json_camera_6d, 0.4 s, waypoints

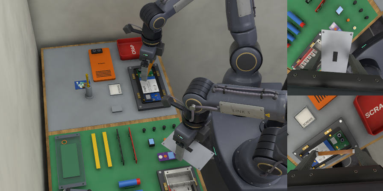R 20 -103 1440, -5 66 75, 30 -70 64, 105. L 127 147 1150, -4 66 75, 64 -55 53, 75. Base. Camera 1069, 4 -67 -74
{"right": {"position": [0.020, -0.103, 1.440], "rotation": [-0.953, -0.255, 0.166, 0.301, -0.703, 0.645], "gripper": 0.105}, "left": {"position": [0.127, 0.147, 1.150], "rotation": [-0.766, -0.501, 0.403, 0.642, -0.555, 0.530], "gripper": 0.075}, "base": [0.000, 0.000, 0.000]}

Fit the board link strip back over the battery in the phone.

{"right": {"position": [0.033, -0.059, 1.426], "rotation": [-0.980, 0.120, -0.158, -0.194, -0.737, 0.648], "gripper": 0.101}, "left": {"position": [0.127, 0.147, 1.149], "rotation": [-0.759, -0.506, 0.409, 0.650, -0.548, 0.527], "gripper": 0.065}, "base": [0.000, 0.000, 0.000]}
